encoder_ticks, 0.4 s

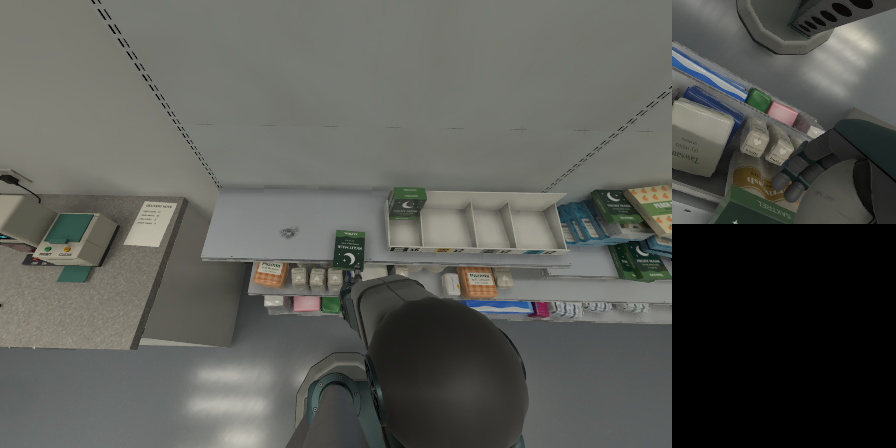R joints -102 37 132 -16 -150, -7 462 148, 13 87 -47, -33 -41 -85, 36, tips 15 21 125, 21 72 125, 4 72 125. Torso joints 938. Base. Head 90 62. Camera -60 238 890, 0 47 -88, 100 0 0
888,2474,3547,1861,346,36,15,21,125,21,72,125,4,72,125,938,0,0,2048,3071,2753

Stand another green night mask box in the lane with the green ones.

886,2550,3556,1733,108,37,15,21,124,21,73,126,4,73,126,938,0,0,2048,3070,2753
